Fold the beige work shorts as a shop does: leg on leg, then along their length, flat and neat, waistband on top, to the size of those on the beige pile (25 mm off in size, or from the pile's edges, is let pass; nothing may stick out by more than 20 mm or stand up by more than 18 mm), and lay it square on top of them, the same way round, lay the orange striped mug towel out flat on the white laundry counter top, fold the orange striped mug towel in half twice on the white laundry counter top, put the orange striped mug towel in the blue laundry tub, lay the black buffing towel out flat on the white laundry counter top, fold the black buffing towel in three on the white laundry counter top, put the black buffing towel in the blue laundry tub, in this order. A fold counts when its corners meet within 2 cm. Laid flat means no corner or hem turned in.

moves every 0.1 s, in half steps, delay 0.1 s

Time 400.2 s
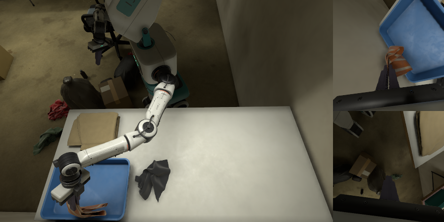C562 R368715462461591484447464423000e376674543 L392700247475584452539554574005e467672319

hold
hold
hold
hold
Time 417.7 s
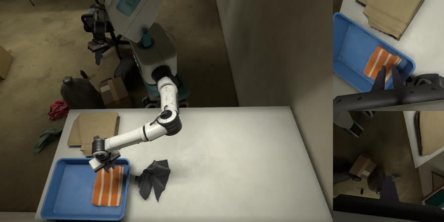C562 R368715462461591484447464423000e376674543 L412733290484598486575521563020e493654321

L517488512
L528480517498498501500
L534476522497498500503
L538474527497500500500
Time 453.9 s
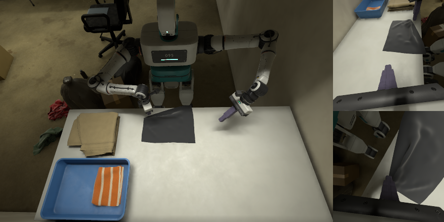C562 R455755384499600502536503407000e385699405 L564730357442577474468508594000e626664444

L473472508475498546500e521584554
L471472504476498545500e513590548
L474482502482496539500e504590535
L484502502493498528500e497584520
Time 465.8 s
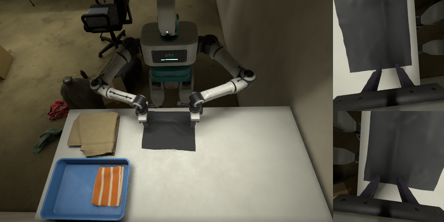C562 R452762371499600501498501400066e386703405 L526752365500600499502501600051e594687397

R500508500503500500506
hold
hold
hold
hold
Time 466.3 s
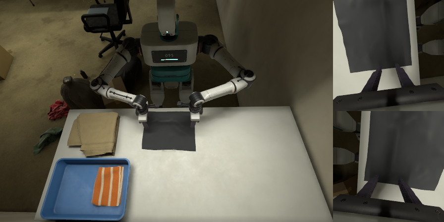C562 R452762371499600500499500400071e386703405 L526752365500600499502501600051e594687397

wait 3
R498496501 L500496500
R497484500502498499497 L500490500
R498466497 L500480500
R497452500499500498491 L500474503
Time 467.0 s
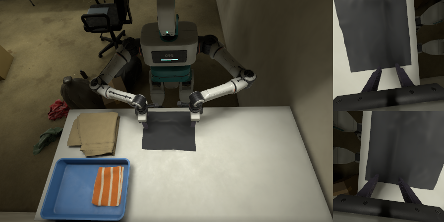C562 R452760370500600501499501400072e386702405 L526751365500600499502501600051e594686397

R497446500 L500474503
R495448496500500500493e498464494 L501474502
R495450496e500460493 L501472502
R494450499501500502496e496460495 L501472502
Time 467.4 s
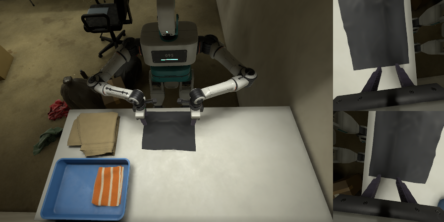C562 R451747370500600500499500400056e385697404 L526744365500600499502501600051e594684397

R494460499e498466497 L500478503
R498470497e500474497 L500484503
R499486498e502488499
R500496500e500498500
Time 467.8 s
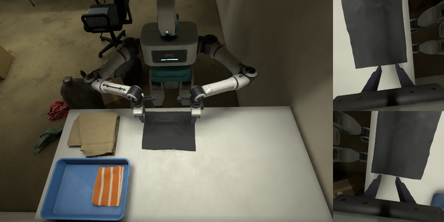C562 R450739370500600501499501400052e385689403 L526739366500600499502501600051e594681397

Re500500500
hold
hold
hold
hold
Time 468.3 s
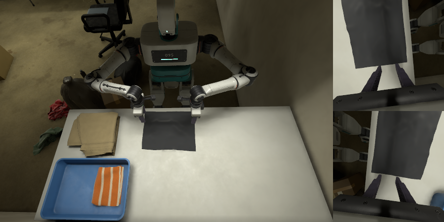C562 R450739370500600501499501400052e385689403 L526740366500600499502501600051e594681397

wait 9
R500512500 L500510500
R501524502 L501522502
R501536502 L502536503
R501544502502502499500 L502544503
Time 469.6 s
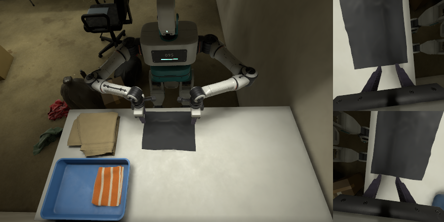C562 R450743370500600501499501400052e385690404 L527743366500600499502501600051e595682397

R501548502 L502548503500502500500
R501548502 L502550503
R501548502 L502548503
R501546502 L502546503
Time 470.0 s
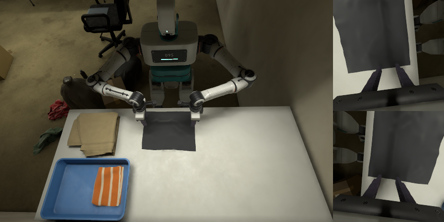C562 R450752370500600502498502400052e385695405 L527752367500600500502500600051e595687398

R501538502497502500500 L501538502
R500528500 L501528502500502500500
R500514500500500500500 L501514502
R500504500
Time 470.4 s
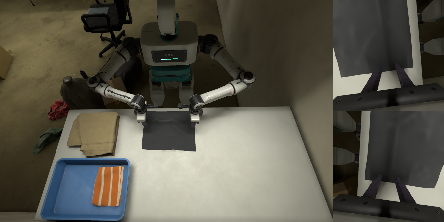C562 R450761370500600500498501400052e384699406 L527761367500600500503500600051e596691399

hold
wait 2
R500502500 L500504500
R500506500 L500506500
R500508500 L500508500
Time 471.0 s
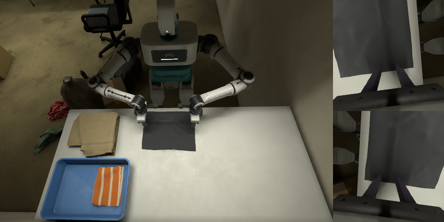C562 R450761370500600501498501400052e384699406 L528761367500600500503500600051e596691399

R500508500500500500497 L500510500
R500510500
R500508500502500499490 L500508500500500500492
R500508500502500499490
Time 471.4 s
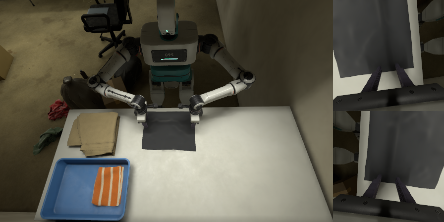C562 R450762370500600500498500400052e384699406 L528762367500600499503501600051e596692399

hold
hold
R498508501501500502496 L500508500500500500495
hold
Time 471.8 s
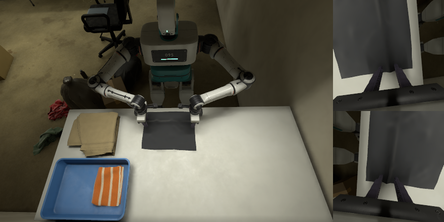C562 R450762370501600500498500400042e384699406 L527762367500600499503501600043e596692399

hold
hold
R498508501502500499494 L500506500500500500494
L500508500
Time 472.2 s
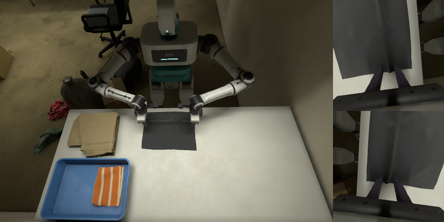C562 R450762370500600500498500400038e385699406 L527762367500600500503500600038e596692399

R498508501501500502494 L502508499500500500494
hold
R500510500503500500495 L502508499500500500495
hold
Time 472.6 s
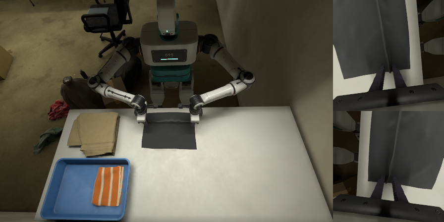C562 R450762370500600500498500400026e385699406 L527762367500600499503501600027e596692399

R500508503500500500494 L500508500502500499494
hold
R500508503502500499494 L500508500500500500494
hold
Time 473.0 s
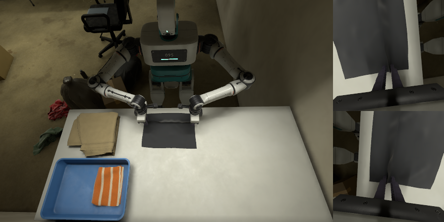C562 R450762370500600500498500400016e384699406 L527762367500600500503500600016e595692399

R498510501503502500497 L503508500500500500496
hold
R500508500501500502500 L502510499502498499495
hold
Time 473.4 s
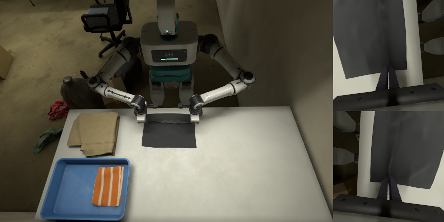C562 R450762370500600501497501400006e384699406 L527762367500600499504501600005e596692399

R498508501500500500495 L502508499500500500500
hold
hold
hold
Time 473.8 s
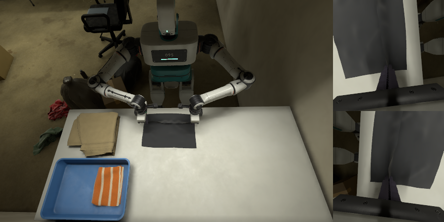C562 R450762370500600500497500400002e384699406 L527762367500600499503501600002e596692399

hold
hold
R500510500
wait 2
R499498498 L502498499
R499484498 L502484499
R499464498500498500500 L500462500500498500500
R499448498 L498448501
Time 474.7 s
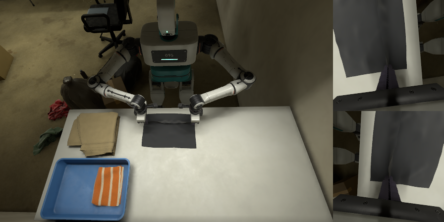C562 R450759370500600501498501400002e384699406 L528759367500600500503500600002e596691399

R499444498501498502500 L500446500502498499500
R500446497 L500446500
R501446502 L501446504
R499446506e501464494 L500446507
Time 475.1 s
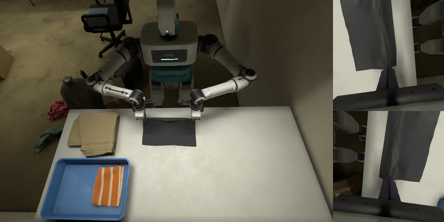C562 R450747370500600501499501400002e385694404 L528747367500600500502500600002e596686398

R499446508e498452497 L500446510
R500446510e497460500 L500446513e500488500
R500448513e497462502 L499448516e502468503
R500450513e495454504 L499450518e501456504
